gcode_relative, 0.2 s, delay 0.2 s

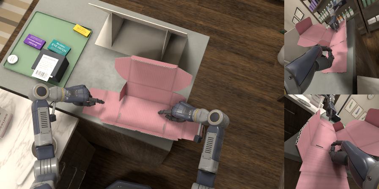R 537 -136 876, 0 28 -96, 31 91 27, 0, tips 33 78 94, 29 110 121, 6 40 64, -10 37 58, -22 37 54. L 525 242 909, 10 -26 -96, -34 90 -28, 0, tips 32 -78 94, 29 -110 122, 5 -40 64, -10 -38 59, -22 -38 55. Base. Camera 190 -58 2096, 33 6 -94, 19 -98 0

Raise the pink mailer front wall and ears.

T2 G91 G1 X-44.9 Y0.7 Z0.7 A0.6 B0.0 C-0.4 S0.0
